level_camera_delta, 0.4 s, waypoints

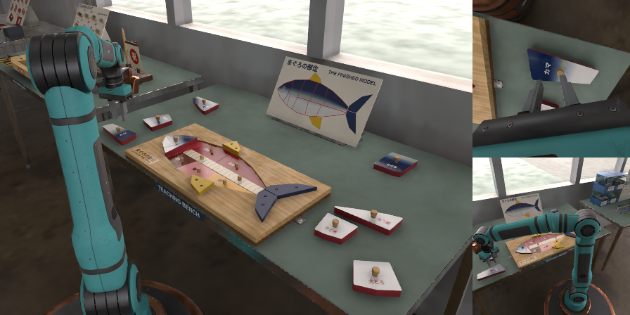R -439 581 1340, 0 100 0, -93 0 36, 32. Base. Camera 663, -1 49 87, 100 3 0

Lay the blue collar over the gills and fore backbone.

R482515511500498499500 B500500500
